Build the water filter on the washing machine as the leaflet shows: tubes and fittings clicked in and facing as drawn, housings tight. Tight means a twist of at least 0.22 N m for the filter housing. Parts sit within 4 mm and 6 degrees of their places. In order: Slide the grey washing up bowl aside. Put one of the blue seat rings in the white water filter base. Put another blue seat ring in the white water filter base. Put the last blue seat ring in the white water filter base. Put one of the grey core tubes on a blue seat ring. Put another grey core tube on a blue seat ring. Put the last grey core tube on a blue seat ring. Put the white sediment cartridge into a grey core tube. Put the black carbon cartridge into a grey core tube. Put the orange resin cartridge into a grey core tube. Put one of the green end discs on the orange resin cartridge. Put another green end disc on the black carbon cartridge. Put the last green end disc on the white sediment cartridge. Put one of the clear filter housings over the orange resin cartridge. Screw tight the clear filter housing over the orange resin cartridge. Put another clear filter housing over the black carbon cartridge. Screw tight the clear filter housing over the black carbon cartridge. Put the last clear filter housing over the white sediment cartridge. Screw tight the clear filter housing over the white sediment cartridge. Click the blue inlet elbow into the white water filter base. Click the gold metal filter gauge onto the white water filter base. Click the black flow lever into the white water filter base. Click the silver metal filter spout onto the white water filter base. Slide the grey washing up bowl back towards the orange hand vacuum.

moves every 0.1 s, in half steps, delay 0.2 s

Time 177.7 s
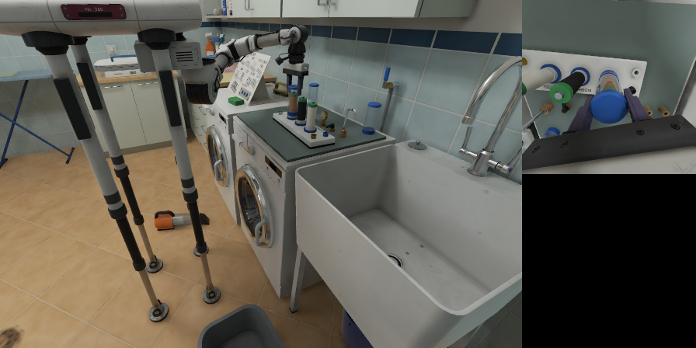C532 R538575539500600500454500589052e464536587

R503500499496598499500
R503500499496560499500
R503500499496522500500
R503500499497504501500
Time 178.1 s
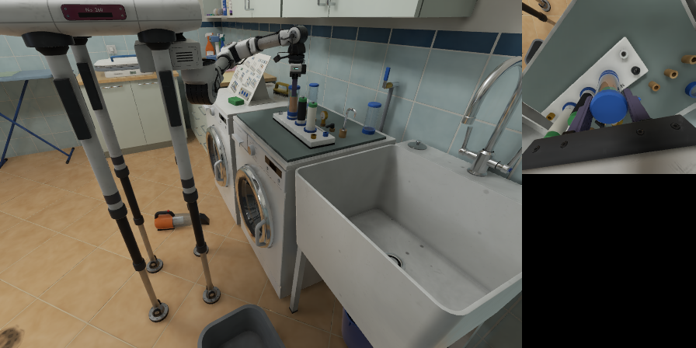C532 R538575539500600500525500597052e465542588

hold
R500500500500500500500
hold
hold
hold
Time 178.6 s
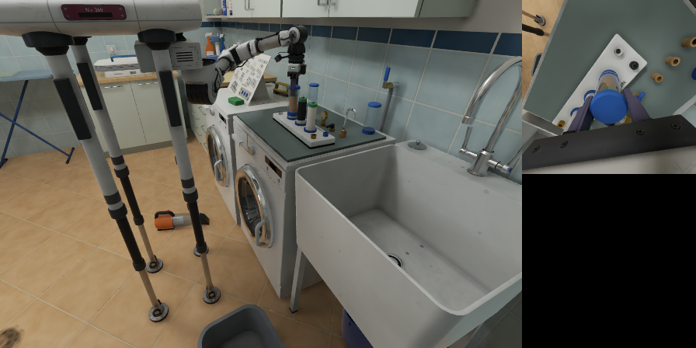C532 R538575539500600500530500596052e466542588

R502500501500500500512
hold
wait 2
R498500499500498500500
R499500497497478501500e484468496
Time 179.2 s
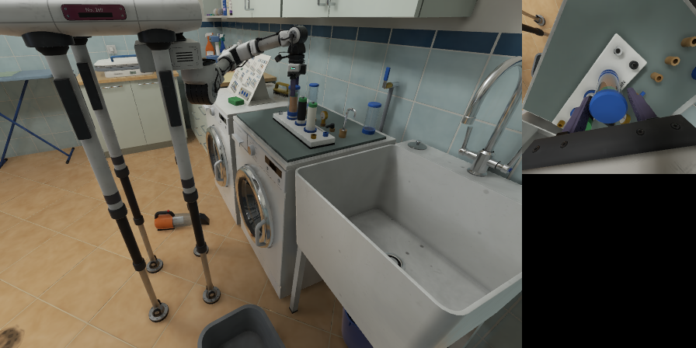C532 R538575539501600500530500595064e466542588

R501500498497452501500e477450494
R500500500500424500500e480452491
R500500500500400500500
R500500500498386499500
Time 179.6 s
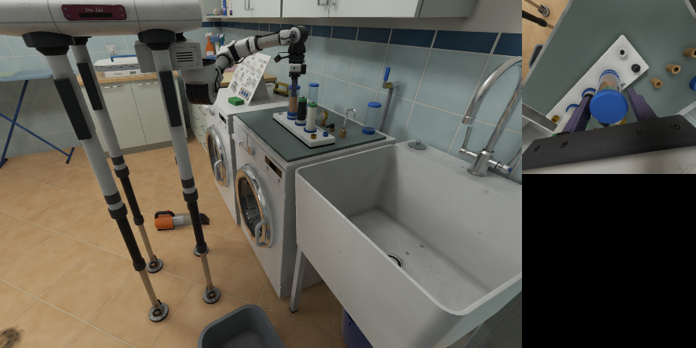C532 R538575538500600499505501600064e462534587

R500500500501384498500
R500500500501384498500
R500500500500382500500e498496499
R499500502500382500500e502502501
